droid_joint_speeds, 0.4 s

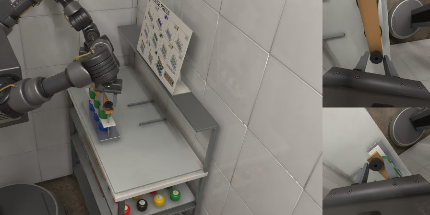R joints 127 32 -116 119 -70 25 115, 462 -227 213, 0 0 -100, -86 51 0, 43. L joints 132 1 -124 102 -49 34 -106, 484 41 212, 0 0 -100, -89 46 0, 42. Torso joints 720. Base. Camera -50 -1458 1219, 43 67 -60, 88 -47 9

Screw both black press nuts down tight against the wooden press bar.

[0.06, -0.02, -0.09, 0.00, 0.08, 0.02, -1.95, 0.61, -0.12, 0.07, 0.21, -0.02, -0.28, -0.07, 1.87, 0.62, -0.002, 0.000, 0.000, 0.000]
